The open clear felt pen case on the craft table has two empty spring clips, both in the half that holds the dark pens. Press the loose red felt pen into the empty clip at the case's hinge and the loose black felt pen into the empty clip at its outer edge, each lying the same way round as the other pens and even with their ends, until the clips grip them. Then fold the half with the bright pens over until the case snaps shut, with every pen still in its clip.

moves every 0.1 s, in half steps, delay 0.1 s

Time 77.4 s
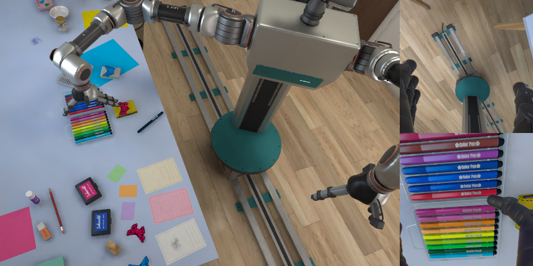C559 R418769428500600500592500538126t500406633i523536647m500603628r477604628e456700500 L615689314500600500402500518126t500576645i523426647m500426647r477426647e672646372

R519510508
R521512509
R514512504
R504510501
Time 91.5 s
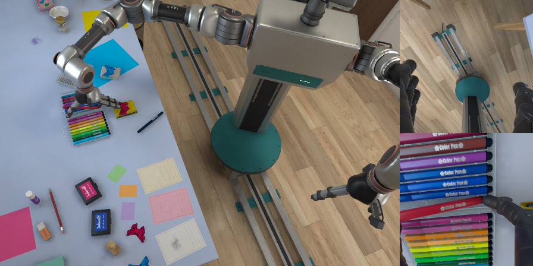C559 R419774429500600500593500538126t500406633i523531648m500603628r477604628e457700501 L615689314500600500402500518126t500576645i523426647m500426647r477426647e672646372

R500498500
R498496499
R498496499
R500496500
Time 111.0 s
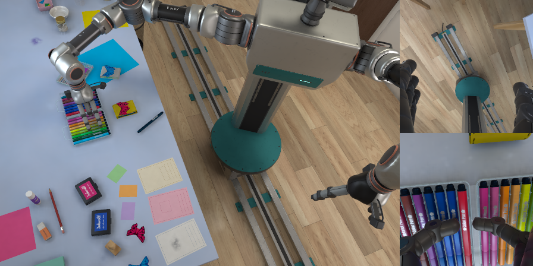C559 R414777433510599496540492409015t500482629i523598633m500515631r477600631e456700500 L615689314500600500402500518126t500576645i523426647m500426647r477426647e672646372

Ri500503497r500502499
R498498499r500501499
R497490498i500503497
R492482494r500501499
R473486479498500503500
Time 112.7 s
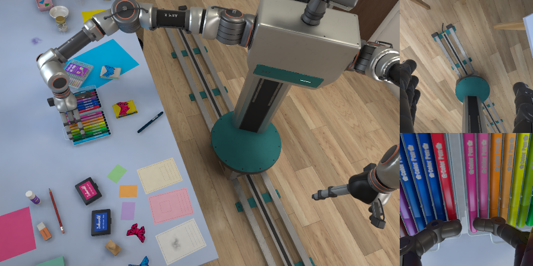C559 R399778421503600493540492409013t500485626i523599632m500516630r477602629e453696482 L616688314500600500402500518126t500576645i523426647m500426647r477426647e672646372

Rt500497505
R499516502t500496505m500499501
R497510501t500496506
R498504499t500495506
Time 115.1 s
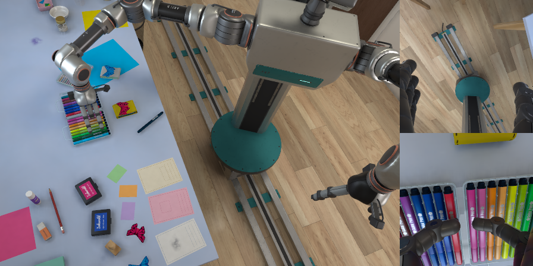C559 R416776429503600493540492409014t500483629i523600632m500515631r477602629e457700502 L615689314500600500402500518126t500576645i523426647m500426647r477426647e672646372

R500516500
R500518500
R500520500
R500522500t500498503
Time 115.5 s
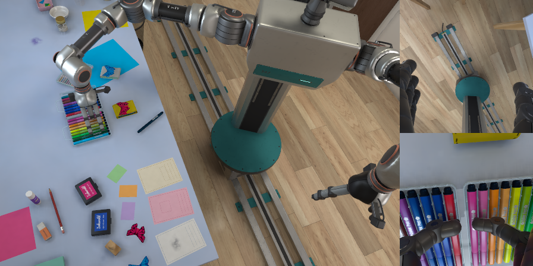C559 R417778429503600492540492409012t500485626i523600632m500515630r477602629e457699501 L616688314500600500402500519126t500576645i523426647m500426647r477426647e672646372

R499522502m500501501
Rt500497505
R499514502m500501502
R499508502t500496506
R500504500t500495506m500501502
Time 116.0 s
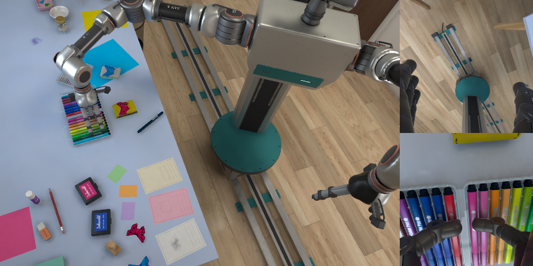C559 R417778429503600493540492409011t500485626i523600632m500514630r477602629e457699501 L616689314500600500402500518126t500576645i523426647m500426647r477426647e673646372

R501500498t500495506
R501496498t500495506
R500492500
R499484502m500500499
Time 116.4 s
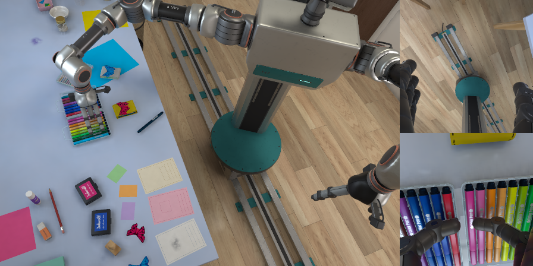C559 R417777428503600493541492409015t500483631i523600632m500515631r477602629e457699501 L615689314500600500402500518126t500576645i523426647m500426647r477426647e672646372

R499480502
R500486500t500501498
R500494500t500502496
Rt500502496
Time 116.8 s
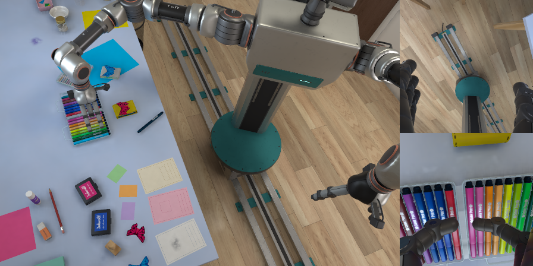C559 R417774429503600492541492409016t500481632i523600632m500515630r477602629e457699502 L615689314500600500402500518126t500576645i523426647m500426647r477426647e672646372

hold
Rt500501499
hold
hold
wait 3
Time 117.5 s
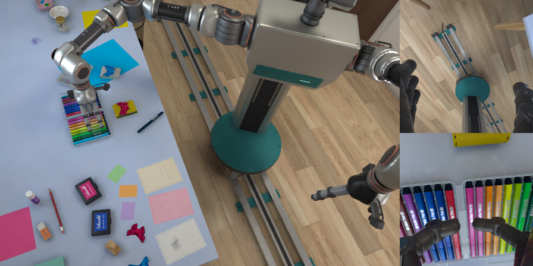C559 R417774429503600493541492409014t500483629i523600632m500515630r477602629e457699502 L615689314500600500402500518126t500576645i523426647m500426647r477426647e672646372

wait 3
R508488498500498500500t500496500m500504500
R520474499500496500500
R546460500500492500500t500496500
R573452499500486500500
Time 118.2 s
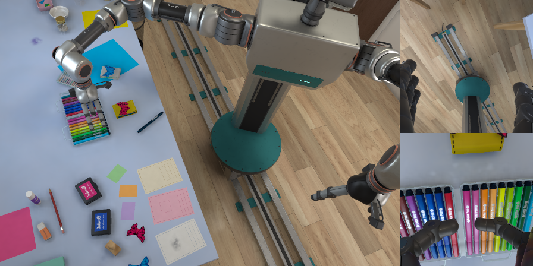C559 R420770428503600493543492410020t500480629i523600632m500518630r477602629e457699504 L615689313500600500402500518126t500576645i523426647m500426647r477426647e672646372

R594458500502482501500m500501500
R608470500503478499500e512506529
R614484499501478498500e510510524
R616494499501478498500e508506517
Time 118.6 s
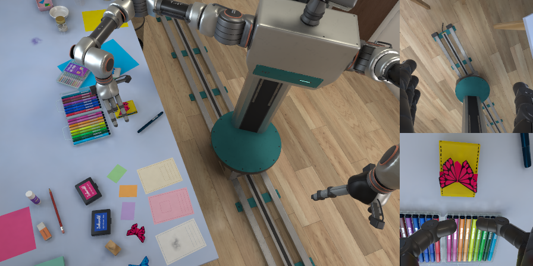C559 R442761428503600494555493417023t500479629i523600632m500519630r477602629e460700512 L615689314500600500402500518126t500576645i523426647m500426647r477426647e672646372

R618500500501478496500e504502508
R616506499501478496500e501498503
R611512500501478498500e497498493
R601516500501480498500e494498487
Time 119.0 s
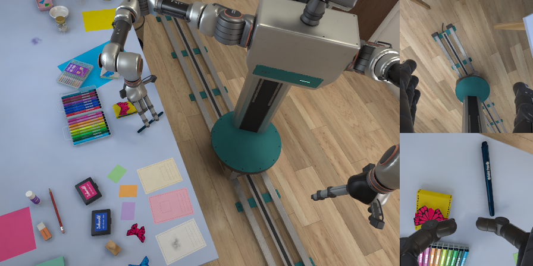C559 R467762428504600494568493427023t500479629i523600632m500519630r477602629e461701514 L615689314500600500402500518126t500576645i523426647m500426647r477426647e672646372

R575516500499484497500e494496487
R549512499499490497500e496496485
R524506500e498502492
R507502500501498498500
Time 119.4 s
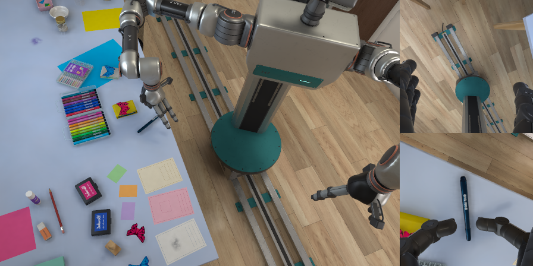C559 R482765428505600495575493434023t500479629i523600632m500519630r477602629e460700512 L615689314500600500402500518126t500576645i523426647m500426647r477426647e672646372

hold
hold
R500510500
R500522500
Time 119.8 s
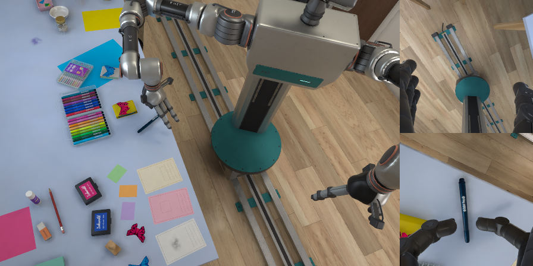C559 R482765428505600495576493435023t500479629i523600632m500519630r477602629e460700511 L615689314500600500402500518126t500576645i523426647m500426647r477426647e672646372

R501534498
R499542497
R499540497
R500532500
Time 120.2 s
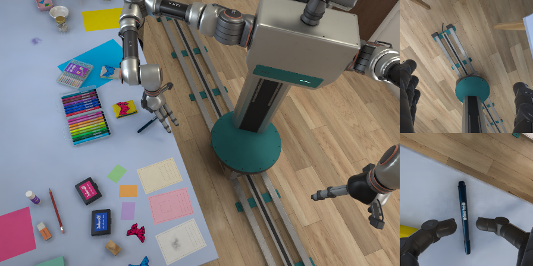C559 R482773428505600496576493435023t500479629i523600632m500519630r477602629e459700509 L615689314500600500402500518126t500576645i523426647m500426647r477426647e672646372

R500524500
R500520500
R500516500
R500510500
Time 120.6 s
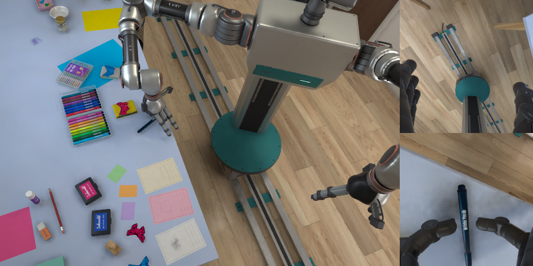C559 R482778428505600496576493435023t500479629i523600632m500519630r477602629e459699508 L615689314500600500402500518126t500576645i523426647m500426647r477426647e672646372

hold
hold
hold
Rt500506500i500503497m500495500
hold
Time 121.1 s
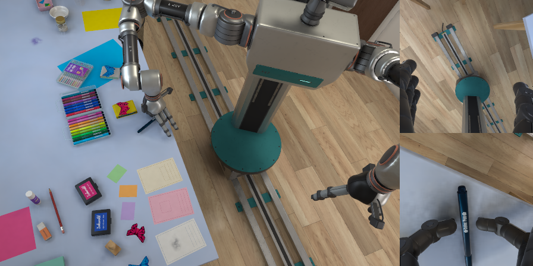C559 R482779427505600496576493435023t500479629i523600632m500519630r477602629e459699507 L615689314500600500402500518126t500576645i523426647m500426647r477426647e672646372

Rm500495500
Rt500503500m500495500
Rt500503500m500495500
Rt500503500m500495500
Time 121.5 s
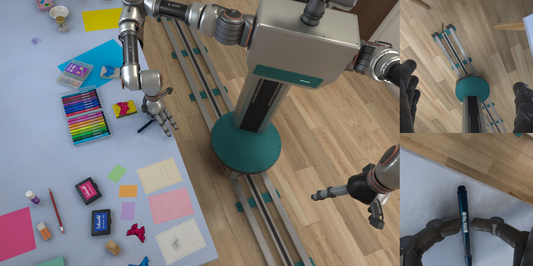C559 R482779427505600496576493435011t500484629i523599632m500513631r477602629e459699507 L615689314500600500402500518126t500576645i523426647m500426647r477426647e672646372

Rt500504500m500495500
Rt500504500m500495500
Rt500500499m500499499
Rt500500498i500502499m500497497r500497502
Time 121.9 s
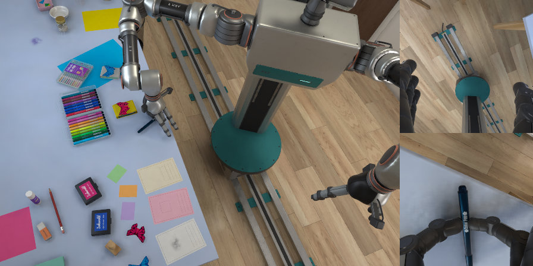C559 R482779427505600496576493435005t500487630i523599632m500510632r477602629e459699507 L615689314500600500402500518126t500576645i523426647m500426647r477426647e672646372

Ri500500499r500495504
Rt500502499i500499501m500496499r500494505
Rt500503499i500496503m500497499
Ri500495504r500496503
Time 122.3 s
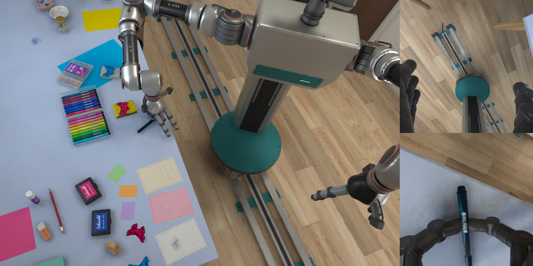C559 R482779427505600496576493435006t500486629i523599632m500509631r477597633e459699507 L615689314500600500402500518126t500576645i523426647m500426647r477426647e672646372

Ri500497502r500497502
Ri500497502r500497502
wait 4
R500496500
R500488500
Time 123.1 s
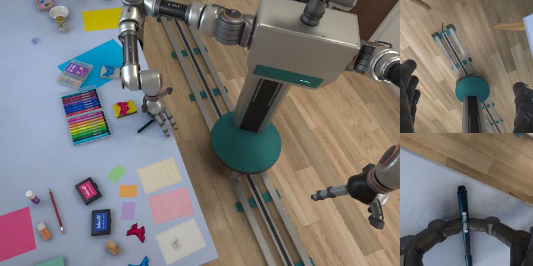C559 R482779427505600496576493435005t500486629i523594636m500509631r477593636e459699507 L615689314500600500402500518126t500576645i523426647m500426647r477426647e672646372

R499474502
R491462503500502500500e507506519
R464458514501506498500e514510533
R434460526501510498500e520512545
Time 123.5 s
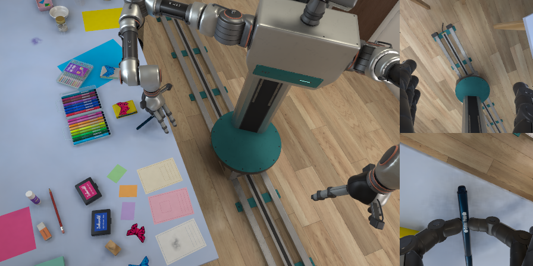C559 R480772428505600495575493434005t500486629i523594636m500509631r477593636e459700510 L615689313500600500402500518126t500576645i523426647m500426647r477426647e672646372

R410470534501514498500e522508546
R394480540504518498500e519506539
R387490542504520498500e516506530
R386496544503518499500e513506523
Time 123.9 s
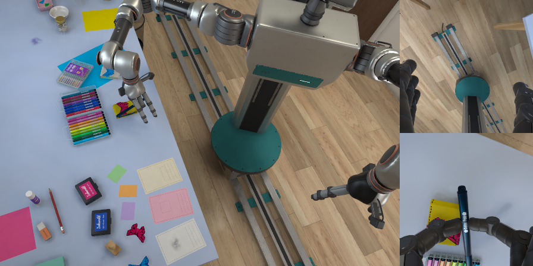C559 R459766436507600496566492426005t500486629i523594636m500509631r477593636e464702520 L615689314500600500402500518126t500576645i523426647m500426647r477426647e672646372

R386498544503518499500e507502512
R386500544503520499500e500500500
R386504544504518501500e496500492
R386508541504518501500e489496481
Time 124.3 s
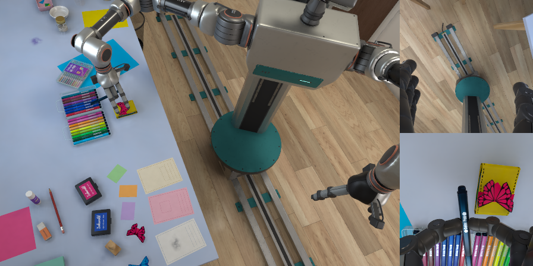C559 R434766446509599496555492417005t500486629i523594636m500509631r477593636e466703523 L615689314500600500402500518126t500576645i523426647m500426647r477426647e673646372

R391514540503518499500e485494473
R400516539502516501500e484496470
R417520531502514501500e483496467
R438524521503510502500e485498468
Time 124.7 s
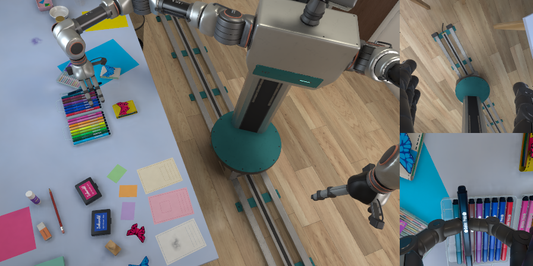C559 R411769455511599496543492410005t500486629i523594636m500509631r477593636e463702517 L615689314500600500402500518126t500576645i523426647m500426647r477426647e672646372

R466522511
R488518504501502503500
R497510501
hold
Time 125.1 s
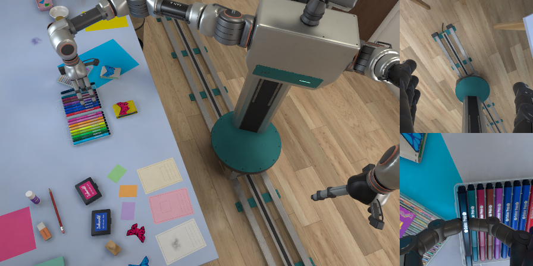C559 R405773458511599497540493409005t500486629i523594636m500509631r477593636e461702513 L615689313500600500402500518126t500576645i523426647m500426647r477426647e672646372

hold
R498498499506500509500
R501496498512498515500
R504496498515498517500
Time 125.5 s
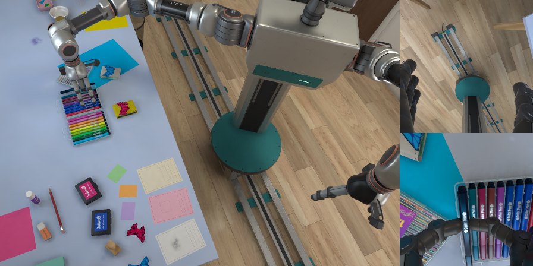C559 R404773458506600500540497409005t500486629i523594636m500509631r477593636e461701513 L615689314500600500402500518126t500576645i523426647m500426647r477426647e672646372

R502498497515500517500
R501508498511500512500
R501516498
R502514497
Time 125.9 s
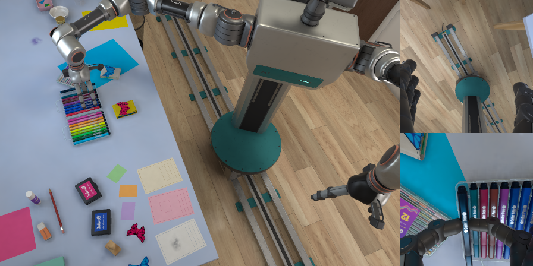C559 R405774457496599509541510409005t500486629i523594636m500509631r477593636e461700514 L615689313500600500402500518126t500576645i523426647m500426647r477426647e672646372

R507508493
R509508489
R512506486
R513506484
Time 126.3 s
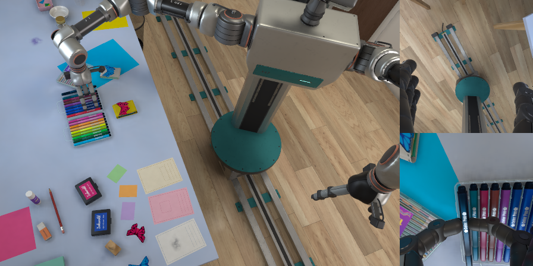C559 R406775456496600508541509409005t500486629i523594636m500509631r477594636e461700513 L615689314500600500402500518126t500576645i523426647m500426647r477426647e672646372

R512504486
R511502488
R507498490
R504490493503500499500m500496498
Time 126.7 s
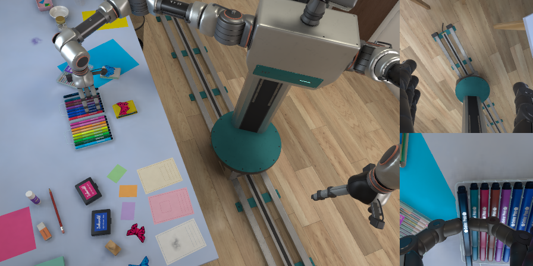C559 R409775453496600508540509409005t500486629i523595635m500509631r477593636e460699513 L615689314500600500402500518126t500576645i523426647m500426647r477426647e672646372

R501486498501500498500
R499492502494500491500
R497498501487500484500e502512501
R497502501485500483500
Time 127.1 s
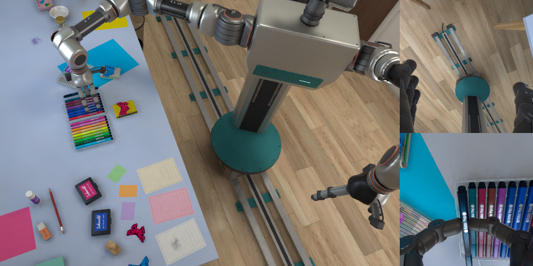C559 R409773452501600505541504409005t500486629i523594636m500509631r477593637e460699512 L615689313500600500402500518126t500576645i523426647m500426647r477426647e672646372

R499504502487500484500
R499502502
hold
hold
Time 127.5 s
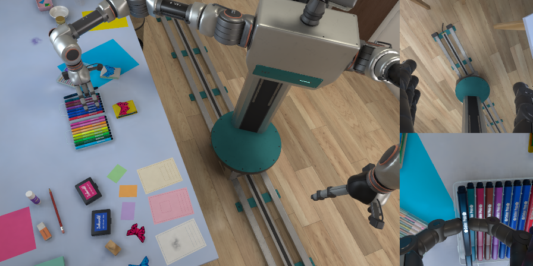C559 R409773452510599497541494409005t500486629i523594636m500509631r477593637e460701512 L615689314500600500402500518126t500576645i523426647m500426647r477426647e672646372

R499502502498504499500t500502500
R498506503r500501499
R498510503500504500500i500501499m500497498r500502499
R496512502502504501500i500502499
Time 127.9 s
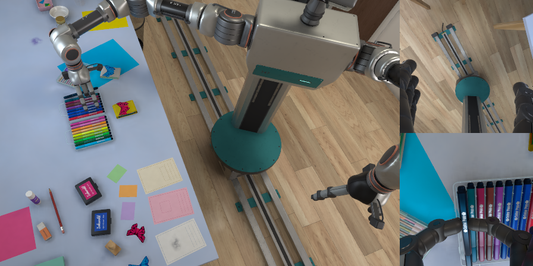C559 R409774452510599497539493408005t500486630i523594636m500509631r477593636e461701512 L615689314500600500402500518126t500576645i523426647m500426647r477426647e672646372

R497512501500504500500i500502498r500502499
R500512500i500502499r500501499
R500510500i500502499r500501499
R500506500m500498499r500502499
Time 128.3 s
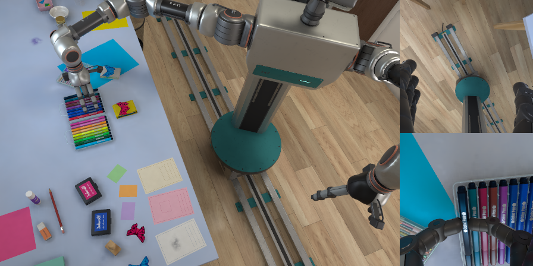C559 R408777453510599497537493407005t500486630i523597634m500509631r477596635e460701512 L615689314500600500402500518126t500576645i523426647m500426647r477426647e672646372

Ri500502498
Ri500502498r500501499
hold
hold
R500502500503498502500
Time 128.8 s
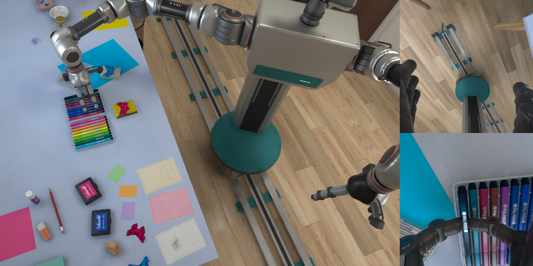C559 R408777453510599496537493407005t500486630i523596635m500509631r477597634e460701512 L615689314500600500402500518126t500576645i523426647m500426647r477426647e672646372

R500502500508498503500
R498500499506500502500
R498500499
hold
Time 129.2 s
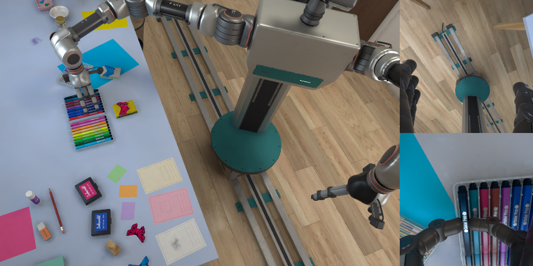C559 R408777453509600500537497407005t500487630i523596635m500510631r477597633e460701511 L615689314500600500402500518126t500576645i523426647m500426647r477426647e672646372

hold
hold
R500498500499500497500
hold
hold
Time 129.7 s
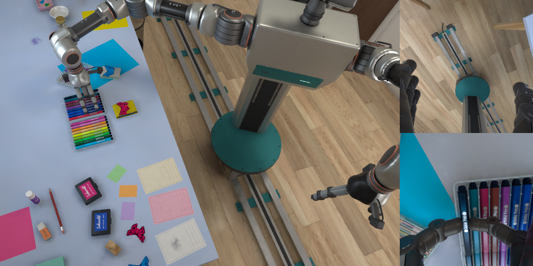C559 R408777453510600500537496407005t500487630i523596635m500510631r477597633e460701510 L615689314500600500402500518126t500576645i523426647m500426647r477426647e672646372

hold
hold
Rt500501499
hold
R499500502
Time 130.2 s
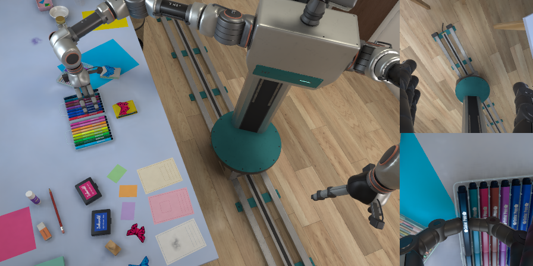C559 R408777453510600500537496407005t500487630i523596635m500510631r477597633e460701510 L615689314500600500402500518126t500576645i523426647m500426647r477426647e672646372

hold
R500500500
hold
hold
hold
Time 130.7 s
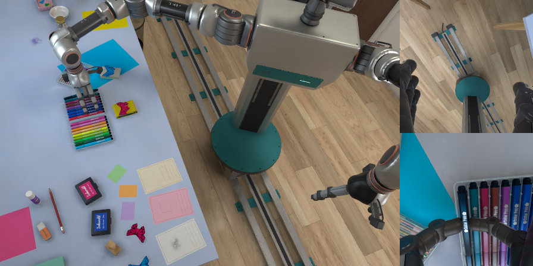C559 R408777453510600500537496407005t500487630i523596635m500510631r477597633e460701510 L615689314500600500402500518126t500576645i523426647m500426647r477426647e672646372

hold
Ri500502498m500499499
Rt500501500i500501500m500499500
Rt500499500m500501500
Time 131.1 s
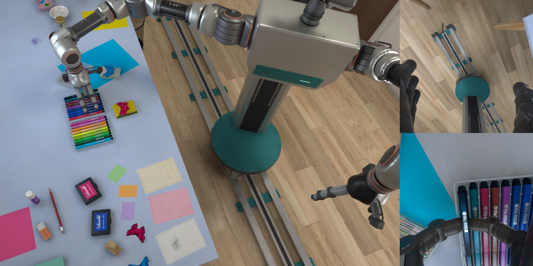C559 R408777453510600500537496407005t500487630i523595635m500510631r477597633e460701510 L615689314500600500402500518126t500576645i523426647m500426647r477426647e672646372

Rt500498500i500501499m500502500
Rt500497500i500500501m500503500
Rt500497500i500503498m500505500r500502498
Ri500504496r500504497
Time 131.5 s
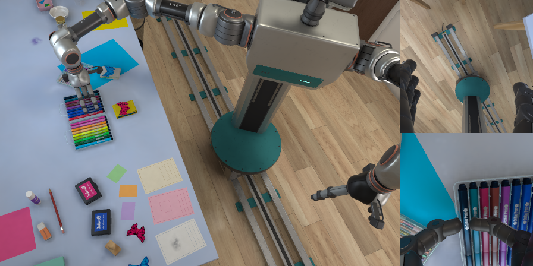C559 R408777453510600500537496407009t500485630i523596635m500512631r477597633e460701510 L615689314500600500402500518126t500576645i523426647m500426647r477426647e672646372

Rt500499499i500505496r500504497
Rr500503498
Rr500501499
Ri500504497
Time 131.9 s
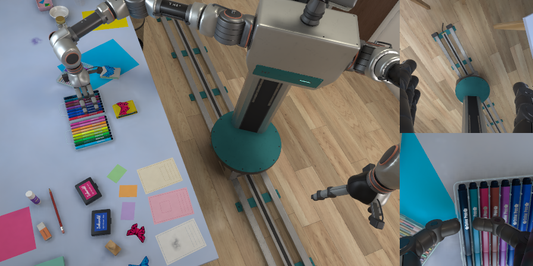C559 R408777453510600500537496407014t500483629i523600632m500515631r477602630e460701510 L615689314500600500402500518126t500576645i523426647m500426647r477426647e672646372

Rr500501499
hold
hold
R497490498
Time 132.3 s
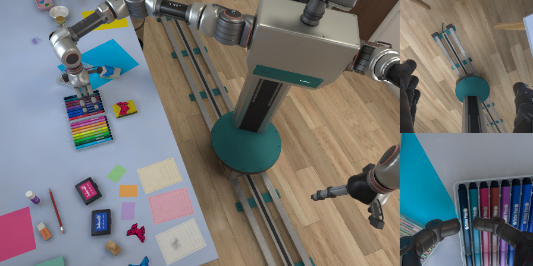C559 R408777453510600500537496407014t500484629i523602629m500515631r477601631e460701510 L615689314500600500402500518126t500576645i523426647m500426647r477426647e672646372

R490482493499500502500
R471488478495500504500
R451496465494500506500
R442500457493500507500
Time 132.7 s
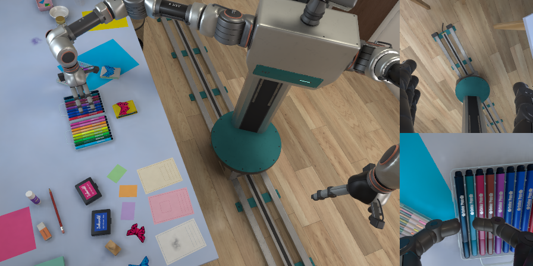C559 R404774450508600498537495407014t500484629i523603629m500515631r477601630e459700508 L615689314500600500402500518126t500576645i523426647m500426647r477426647e672646372

R444502458492500509500
R464508471
R482514488497500505500
R491516499
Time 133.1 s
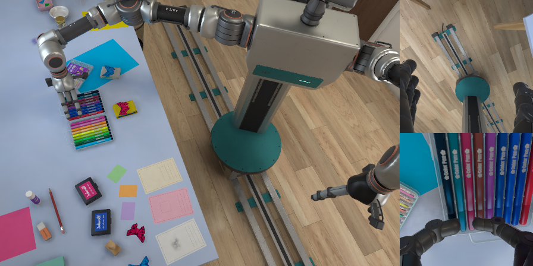C559 R394775442504600493538492408014t500484629i523603629m500515631r477601630e455698496 L615689313500600500402500518126t500576645i523426647m500426647r477426647e672646372

R496516507
R496516507
R498516506
R498520506t500498503
